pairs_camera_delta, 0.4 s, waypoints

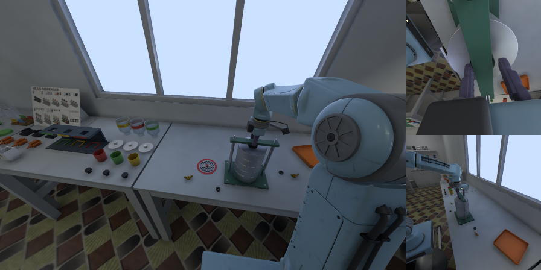R 215 31 576, 0 80 60, 14 -59 79, 38. Camera 601, 0 -80 -60

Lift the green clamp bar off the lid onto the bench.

position x=+0 y=-1 z=+1 rotation rx=+0.0 ry=-0.3 rz=+0.4 grip=-38
